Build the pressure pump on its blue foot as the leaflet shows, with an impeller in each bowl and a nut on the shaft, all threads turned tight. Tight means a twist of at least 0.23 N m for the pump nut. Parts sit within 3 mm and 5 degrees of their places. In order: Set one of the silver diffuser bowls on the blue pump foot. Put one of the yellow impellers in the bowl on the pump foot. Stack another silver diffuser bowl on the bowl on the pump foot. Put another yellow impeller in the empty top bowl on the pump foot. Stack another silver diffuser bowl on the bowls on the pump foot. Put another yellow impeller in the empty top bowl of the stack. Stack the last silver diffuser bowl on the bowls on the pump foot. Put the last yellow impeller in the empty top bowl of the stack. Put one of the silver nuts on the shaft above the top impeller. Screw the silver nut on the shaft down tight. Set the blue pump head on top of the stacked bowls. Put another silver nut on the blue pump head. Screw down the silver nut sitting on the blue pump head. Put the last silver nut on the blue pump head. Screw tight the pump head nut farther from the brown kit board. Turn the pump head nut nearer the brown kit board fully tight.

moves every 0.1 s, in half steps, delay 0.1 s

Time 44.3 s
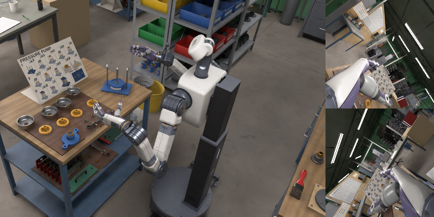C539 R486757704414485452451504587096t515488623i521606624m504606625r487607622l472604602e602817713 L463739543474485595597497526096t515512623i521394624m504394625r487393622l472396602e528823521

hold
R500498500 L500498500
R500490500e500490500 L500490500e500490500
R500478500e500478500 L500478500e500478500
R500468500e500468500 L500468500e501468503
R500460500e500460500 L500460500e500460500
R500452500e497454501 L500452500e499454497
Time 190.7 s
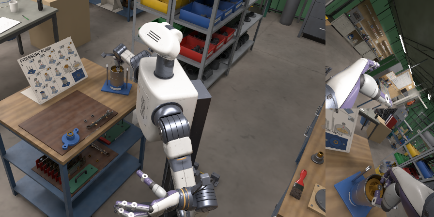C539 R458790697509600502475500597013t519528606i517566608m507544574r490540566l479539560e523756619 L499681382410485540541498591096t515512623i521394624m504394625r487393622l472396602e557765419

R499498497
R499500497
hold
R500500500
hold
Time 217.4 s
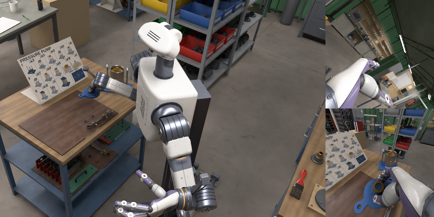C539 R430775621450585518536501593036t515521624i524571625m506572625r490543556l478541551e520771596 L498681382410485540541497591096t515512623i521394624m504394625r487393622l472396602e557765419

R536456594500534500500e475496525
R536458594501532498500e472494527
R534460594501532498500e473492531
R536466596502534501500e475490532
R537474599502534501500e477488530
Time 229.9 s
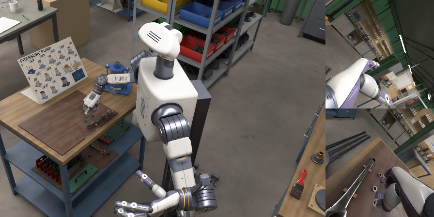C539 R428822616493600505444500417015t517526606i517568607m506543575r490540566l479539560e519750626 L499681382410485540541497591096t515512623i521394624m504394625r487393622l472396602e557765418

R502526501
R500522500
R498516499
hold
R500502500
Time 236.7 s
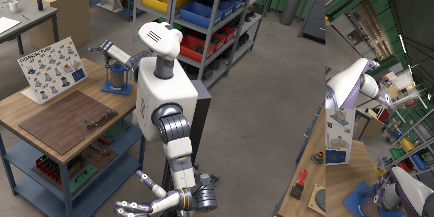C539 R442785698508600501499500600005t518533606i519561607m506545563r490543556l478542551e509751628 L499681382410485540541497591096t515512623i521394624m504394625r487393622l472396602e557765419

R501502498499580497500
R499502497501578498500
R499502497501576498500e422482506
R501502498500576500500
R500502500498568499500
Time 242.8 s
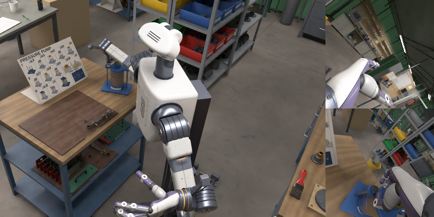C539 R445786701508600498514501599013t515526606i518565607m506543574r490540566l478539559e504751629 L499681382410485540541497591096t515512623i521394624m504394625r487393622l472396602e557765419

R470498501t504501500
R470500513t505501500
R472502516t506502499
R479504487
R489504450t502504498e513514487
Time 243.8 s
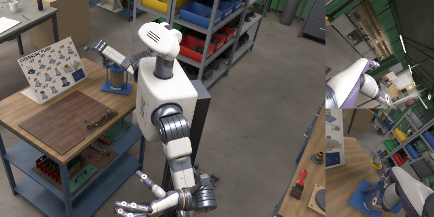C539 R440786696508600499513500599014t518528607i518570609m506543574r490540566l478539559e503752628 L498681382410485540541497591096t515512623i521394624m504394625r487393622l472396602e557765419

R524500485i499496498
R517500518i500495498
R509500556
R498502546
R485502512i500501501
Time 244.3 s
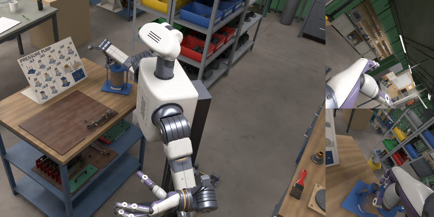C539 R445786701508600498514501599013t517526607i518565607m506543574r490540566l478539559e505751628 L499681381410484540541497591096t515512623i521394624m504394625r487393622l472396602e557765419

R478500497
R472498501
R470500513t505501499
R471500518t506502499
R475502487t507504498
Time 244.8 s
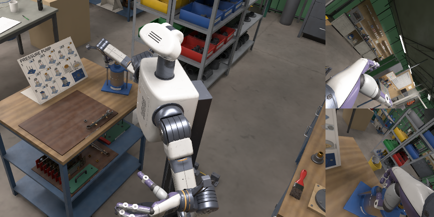C539 R441786701508600498513500599016t515524609i518566608m506543574r490540566l478539559e501750629 L499682381410484540541497591096t515512623i521394624m504394625r487393622l472396602e557765419

R485504451t503505497e510514489
R502502456t500501499
R517496487t498499500
R527498502
R530500499i499499499
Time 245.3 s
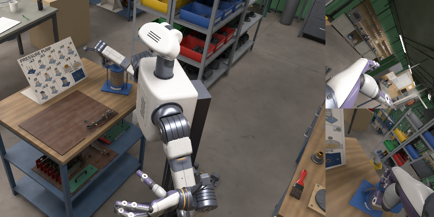C539 R439786696508600499513500599013t519528606i518568609m506543574r490540566l478539559e502752628 L499681382410485540541497591096t515512623i521394624m504394625r487393622l472396602e557765419

R527502488
R524502485i499496498
R519500519i500495499
R509500556i500496499
R498502546i500499500
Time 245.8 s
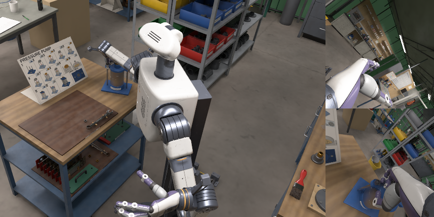C539 R445786698508600499514500599013t518527606i517566607m506543574r490540566l478539559e506753627 L499681381410484540541497591096t515512623i521394624m504394625r487393622l472396602e557765419

R485502512
R476500496
R470498501t503501500i500501500
R470500513t505501499
R474500521t505502499
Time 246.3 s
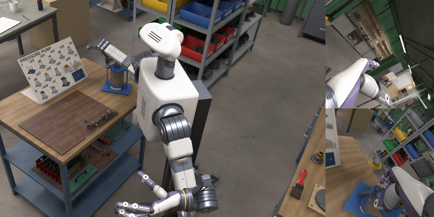C539 R442786700508600498513501599015t514525608i517566607m506543574r490540566l478539559e502751629 L499681381410484540541497591096t515512623i521394624m504394625r487393622l472396602e557765419

R484502505t505504498
R497504482
R513502475
R521496482t499500500
Rt498499500
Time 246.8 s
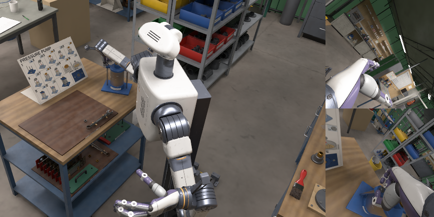C539 R440786699508600499514500599011t520529606i517567607m506543574r490540566l478539559e501751628 L499681382410485540541498591096t515512623i521394624m504394625r487393622l472396602e557765419

R503500499t498499500
hold
hold
R502500501
Re505494504
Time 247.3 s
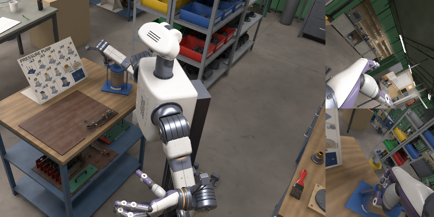C539 R441786699508600499514500599012t518528606i517567607m506543574r490540566l478539559e502752628 L498681382410485540541498591096t515512623i521394624m504394625r487393622l472396602e557765418

hold
hold
R487502502501500498500
R477502501
R477500482
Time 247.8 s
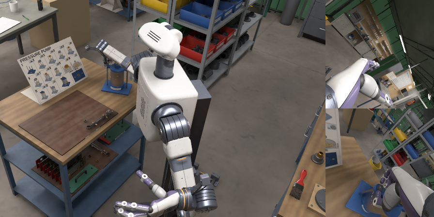C539 R440786699509600499513500599012t518528606i517567607m506543574r490540566l478539559e502751629 L499681382410485540541497591096t515512623i521394624m504394625r487393622l472396602e557765419

R490500467
R504500480
R516500501
R527500509
R535500503
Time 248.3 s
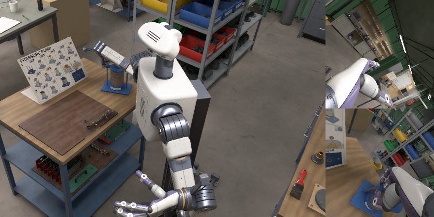C539 R438786695508600499513500599012t518528606i518565607m506543574r490540566l478539559e501752628 L498681382410485540541497591096t515512623i521394624m504394625r487393622l472396602e557765419

R539498490
R542498487i498502502
R547500522499504497500
R549500556i496501501
R539500547
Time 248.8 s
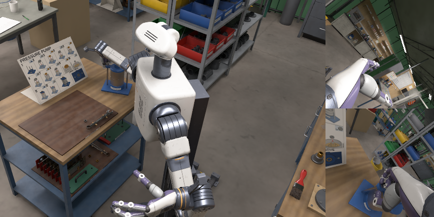C539 R440786697509600499511500599010t518528606i519562606m506543574r490540566l478539559e504752627 L497681381410485540541497591096t515512623i521394624m504394625r487393622l472396602e557765419

R506498513i498503501
R478502501i500500499
R465504503
R466502512i500499499
R472500514e481486513
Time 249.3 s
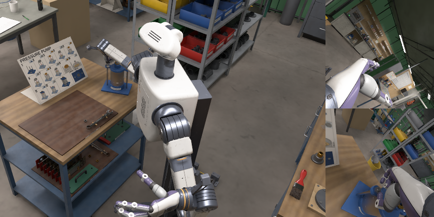C539 R442786701510600498513500599014t511526607i517567607m506543574r490540566l478539559e502751629 L499681382410484540541497591096t515512623i521394624m504394625r487393622l472396602e557765419

R475500485t508503499
R483504454t506504498
R499504460t502502499
R514498490t499500500
R527498502
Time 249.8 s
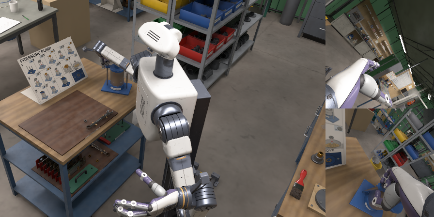C539 R438786695509600499513500599012t519528606i517567607m506543574r490540566l478539559e501752628 L498681382410485540541498591096t515512623i521394624m504394625r487393622l472396602e557765419

R534498501
R533500490
R534500486i499497500
R528500516
R517502550i500494500
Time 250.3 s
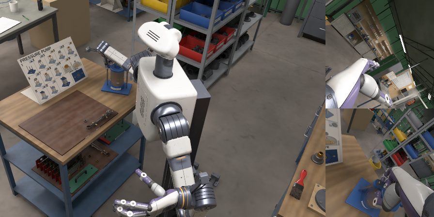C539 R444786695509600499513500599014t517527606i517569608m506543574r490540566l478539559e505753627 L498681382410485540541498591096t515512623i521394624m504394625r487393622l472396602e557765419

R498500544
R483504513i499500500
R475502498i500501500
R470500501
R471500511t506501500
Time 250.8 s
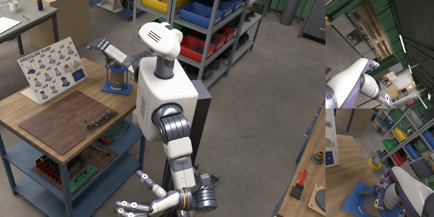C539 R443786700509600498513500599013t513526607i517566608m506543574r490540566l478539559e503751629 L499681382410484540541497591096t515512623i521394624m504394625r487393622l472396602e557765419

R473500516t507502499e481486513
R477502486t506503498e497498501
R489504452t503504497
R504502457t499501499
R516496489t498500500
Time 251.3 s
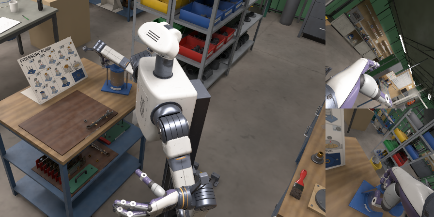C539 R437787696509600499513500599013t520528606i517569609m506543574r490540566l478539559e501751629 L498681383410485540541498591096t515512623i521394624m504394625r487393622l472396602e557765419

R530498499t497499501
R539500498i499496498
R542500487
R547500486i498495498
R549500516
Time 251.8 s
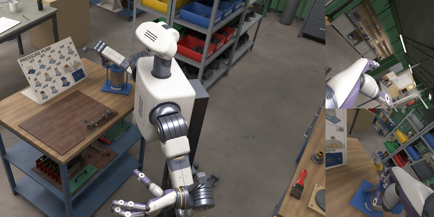C539 R438786695508600500510499599015t517527607i520571609m506543574r490540566l478539559e504752627 L497681383410485540541497591096t515512623i521394624m504394625r487393622l472396602e557765419

R551502551i497492497
R537502540i496494499
R498496512i499500500
R475502504t498506497i499502501
R466506508t500503498
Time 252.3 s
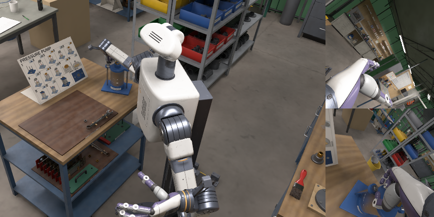C539 R444786700509600499513500599013t517526607i518564607m506543574r490540566l478539559e504751629 L500681381410484540541497591096t515512623i521394624m504394625r487393622l472396602e557765419

R470500513i500502501
R477498518
R484500505t507503498
R492504487t505505497e507502498
R508506482
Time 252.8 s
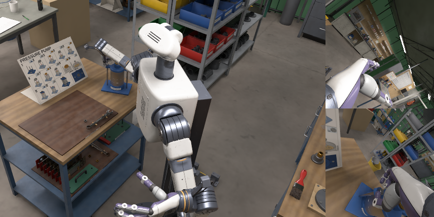C539 R439786700509600499513500599013t518527606i518567608m506543574r490540566l478539559e499750630 L499681381410484540541497591096t515512623i521394624m504394625r487393622l472396602e557765419

R519500487t499500500
R517496493
hold
hold
hold
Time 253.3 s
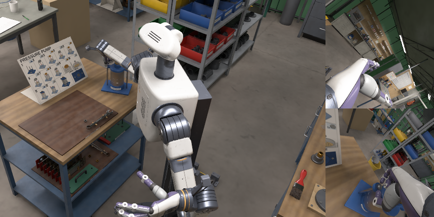C539 R442786698509600499513500599012t518528606i518567608m506543574r490540566l478539559e503751629 L499681381410484540541497591096t515512623i521394624m504394625r487393622l472396602e557765419

R499502502
hold
hold
R501498496
hold
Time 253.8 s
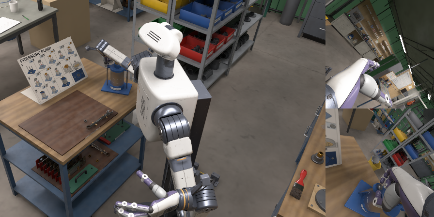C539 R441786698509600499513500599012t518528606i518567608m506543574r490540566l478539559e503751629 L499681382410484540541497591096t515512623i521394624m504394625r487393622l472396602e557765419

hold
R500500500
hold
hold
R500484500
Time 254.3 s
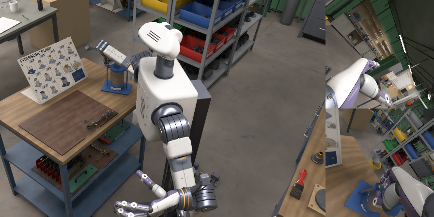C539 R441786698509600499513500599012t518528606i518567608m506543574r490540566l478539559e503751628 L499681382410485540541497591096t515512623i521394624m504394625r487393622l472396602e557765419

R500466500
R500448500
R500440500
R500444500
R500456500
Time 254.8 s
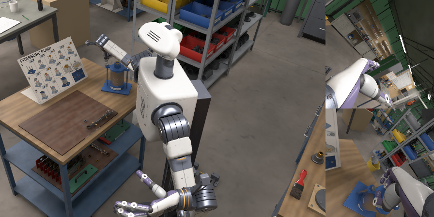C539 R441775698509600499513500599012t518528606i518567608m506543574r490540566l478539559e503749630 L499681382410485540541497591096t515512623i521394624m504394625r487393622l472396602e557765419

R500478500
hold
hold
R500500500
hold
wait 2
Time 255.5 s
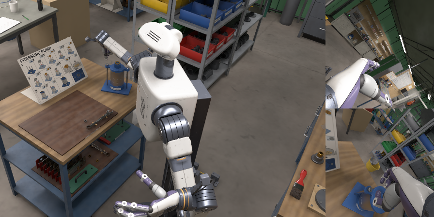C539 R442771698509600499513500599012t518528606i518567608m506543574r490540566l478539559e502747632 L499681382410485540541497591096t515512623i521394624m504394625r487393622l472396602e557765419

R497502501
hold
R499500502
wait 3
R494510475499480504500t499498501i499501500e528512490
R490522448500460506500e552524475
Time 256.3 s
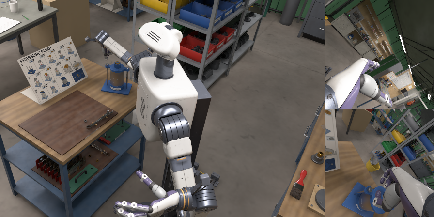C539 R441771698509600499513500599012t518528606i518567608m506543574r490540566l478539559e502747632 L499681382410485540541497591096t515512623i521394624m504394625r487393622l472396602e557765419

R489532431499446508500i500501500e566532465
R487532426499442510500t500499500e566530461
R485534423497440509500e565524463
R485534423497438509500
R485536425496438507500
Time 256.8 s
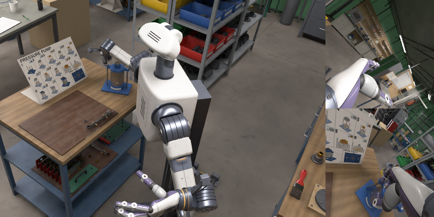C539 R438778682502600501469500595015t517526607i517568608m506543574r490540566l478539559e516753624 L499681382410484540541497591096t515512623i521394624m504394625r487393622l472396602e557765419

R485536423494440506500
R485534423494440504500
R485534423496440505500
R483534425497438503500
R483536425497438501500
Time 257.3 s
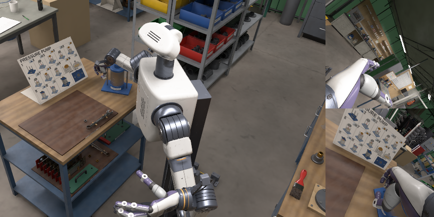C539 R433787663498600498425500566015t517526607i517568608m506543574r490540566l478539559e528754618 L499681382410485540541497591096t515512623i521394624m504394625r487393622l472396602e557765419

R482534427497440501500
R483534425497440501500
R483534423500438500500
R483536423503440499500
R483536425502440501500
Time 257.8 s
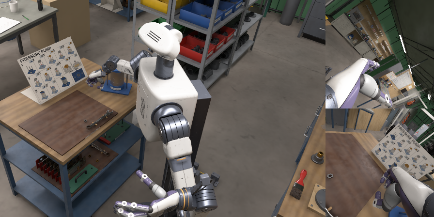C539 R429795643499600496402500518015t517526607i517568608m506543574r490540566l478539559e532750621 L499681382410485540541497591096t515512623i521394624m504394625r487393622l472396602e557765419

R483534425502440501500
R483534423504438501500
R483534423506440502500
R485534425508440503500
R484536427507440504500
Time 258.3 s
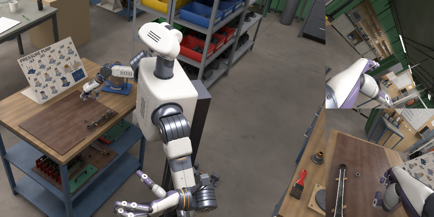C539 R424804624500600500406500465015t517526607i517568608m506543574r490540566l478539559e526746627 L499681382410485540541497591096t515512623i521394624m504394625r487393622l472396602e557765419

R485544432506440506500
R487548437504442506500
R490548446503448503500
R493540458503456503500
R496524475501474503500
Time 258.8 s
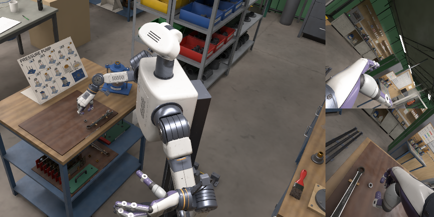C539 R420815607495600505436500423015t517526607i517568608m506543574r490540566l478539559e514747630 L499681382410485540541497591096t515512623i521394624m504394625r487393622l472396602e557765419

R499510491
hold
R500500500499500502500
hold
R500500500500500500500
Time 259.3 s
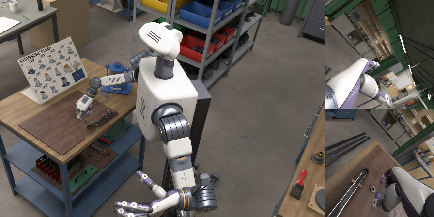C539 R419819604493600505445500416015t517526607i517568608m506543574r490540566l478539559e511748630 L499681382410485540541497591096t515512623i521394624m504394625r487393622l472396602e557765419

R500510500501502498500
R500528500501504498500
R500538500500504500500
R502536501
R502528501
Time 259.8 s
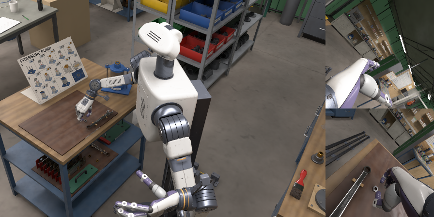C539 R419823604493600505444500417015t517526607i517568608m506543574r490540566l478539559e511750628 L499681382410485540541497591096t515512623i521394624m504394625r487393622l472396602e557765419

R500522500
R500516500500502500500
R500510500
hold
hold
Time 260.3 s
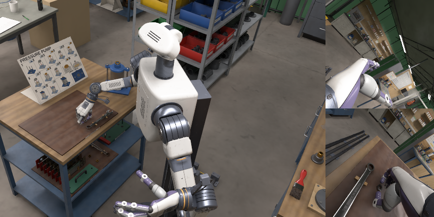C539 R419828603493600505443500418015t517526607i518567607m506543574r490540566l478539559e510753626 L499681382410485540541497591096t515512623i521394624m504394625r487393622l472396602e557765419

hold
Rt500505500i500496501
hold
Ri500496501
Ri500495501
Rt500502500
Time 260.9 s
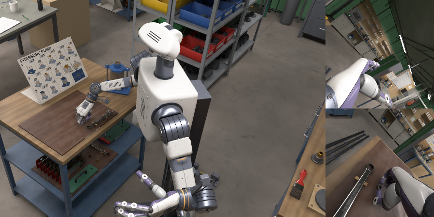C539 R419828603493600505443500418008t517530607i518564608m506543574r490540566l478539559e510753626 L499681382410484540541497591096t515512623i521394624m504394625r487393622l472396602e557765419

Ri501495500
Rt500503500i500497500
R501504503t500500499i500498499
Rt501502498i501497498m500500497r500500497l501500498
Rt501503497i501496498
